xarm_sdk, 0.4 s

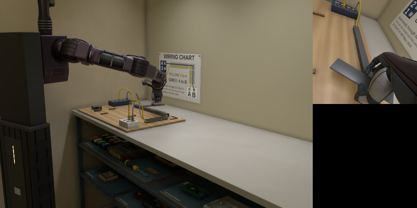R 543 -277 919, -16 9 -98, 85 52 -9, 12, tips 15 21 91, 15 55 92, 5 37 54, -9 36 48, -19 35 43. Base. Camera -911 -1291 1287, 81 55 -20, 56 -83 0
arm.set_servo_cartesian([543.3, -277.4, 918.7, -174.7, -9.1, 120.4])
arm.set_gripper_position(128)
arm.move_thumb(14.6, 21.4, 91.1)
arm.move_index(15.1, 55.0, 91.8)
arm.move_middle(5.3, 37.3, 53.6)
arm.move_ring(-8.9, 36.3, 47.5)
arm.move_little(-18.6, 35.3, 43.3)
base.move(0.0, 0.0, 0.0)

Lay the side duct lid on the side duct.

arm.set_servo_cartesian([509.1, -322.0, 912.4, -172.9, -9.6, 137.4])
arm.set_gripper_position(0)
arm.move_thumb(14.6, 27.5, 88.1)
arm.move_index(16.1, 47.0, 88.8)
arm.move_ring(-9.1, 36.5, 47.2)
arm.move_little(-18.3, 35.3, 43.1)
